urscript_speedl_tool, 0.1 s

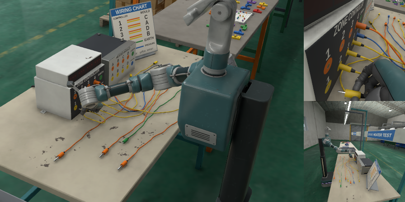R -232 1054 1568, -37 90 22, 46 -3 89, 1, tips 14 34 106, 19 56 108, 6 45 63, -10 43 56, -22 42 51. Base. Camera 1948, 4 53 85, 100 -7 0

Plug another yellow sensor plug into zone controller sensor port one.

speedl(in_tool([0.029, -0.006, 0.017, -0.12, 0.06, 0.26]), a=5)
rq_move(255)
set_thumb([0.000, 0.000, 0.000])
set_index([0.000, 0.000, 0.000])
set_middle([0.000, 0.000, 0.000])
set_ring([0.000, 0.000, 0.000])
set_little([0.000, 0.000, 0.000])
set_base([0.000, 0.000, 0.00])
